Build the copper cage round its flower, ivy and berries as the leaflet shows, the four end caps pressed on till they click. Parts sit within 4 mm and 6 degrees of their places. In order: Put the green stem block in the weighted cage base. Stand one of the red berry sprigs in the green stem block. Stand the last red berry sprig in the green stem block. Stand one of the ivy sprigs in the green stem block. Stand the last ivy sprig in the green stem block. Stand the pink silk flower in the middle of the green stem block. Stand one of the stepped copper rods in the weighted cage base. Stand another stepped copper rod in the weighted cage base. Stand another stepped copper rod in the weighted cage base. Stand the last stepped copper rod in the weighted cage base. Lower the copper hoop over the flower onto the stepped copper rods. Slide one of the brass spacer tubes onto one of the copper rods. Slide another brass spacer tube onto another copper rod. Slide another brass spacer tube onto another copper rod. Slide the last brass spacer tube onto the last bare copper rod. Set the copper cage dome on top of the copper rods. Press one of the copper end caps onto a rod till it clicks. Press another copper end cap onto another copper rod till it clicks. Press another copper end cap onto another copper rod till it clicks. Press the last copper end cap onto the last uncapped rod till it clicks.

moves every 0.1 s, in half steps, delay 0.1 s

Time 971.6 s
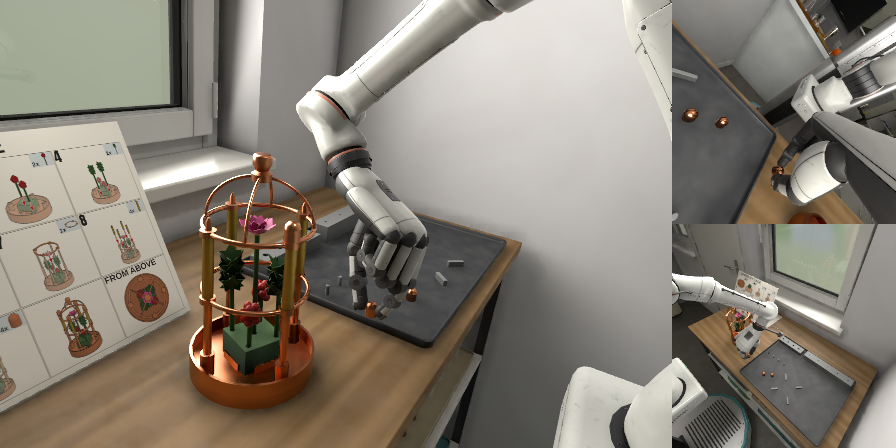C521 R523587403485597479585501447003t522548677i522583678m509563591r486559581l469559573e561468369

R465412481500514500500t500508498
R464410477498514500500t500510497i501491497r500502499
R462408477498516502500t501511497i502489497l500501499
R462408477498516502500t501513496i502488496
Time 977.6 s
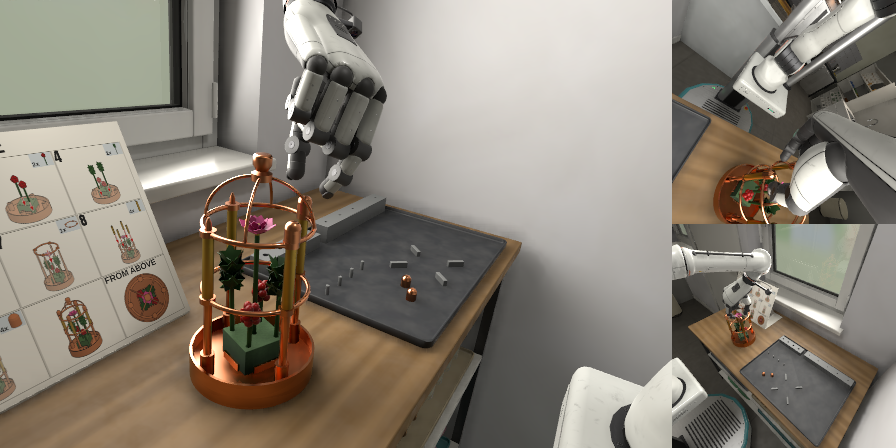C521 R498537391476596484565504424025t522534676i522599678m509561598r485558586l469557579e566461358

R556538552502480498500t500499500m499502505r500499506l501500502
R566552561502476498500m500500503l501500502
R568558563502474498500l500500502
R568562561501474496500m500500502r500500501l500500502
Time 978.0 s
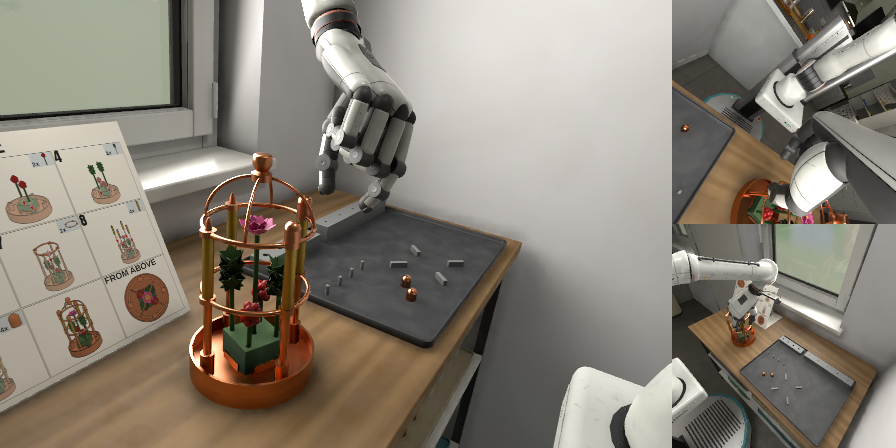C521 R511546402479596481576504436027t522533676i522601678m509562604r486557593l469556582e567461361

R568564561501476496500m500500501l501500502
R566566561501476496500
R564564559502476498500l501499501
R563568557502476498500
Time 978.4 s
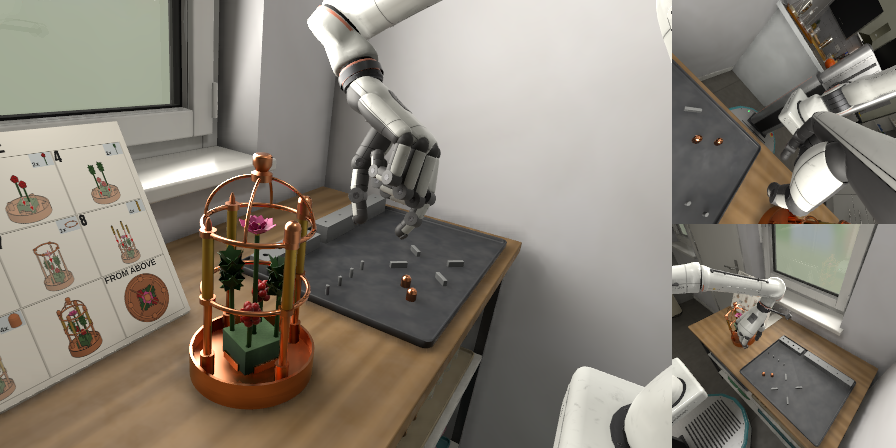C521 R525560415485596477587502451027t522533676i522601678m509562605r486557594l470556584e567463366

R563568555504476497500
R561572554503476495500
R552572549504480497500
R544572540502482498500
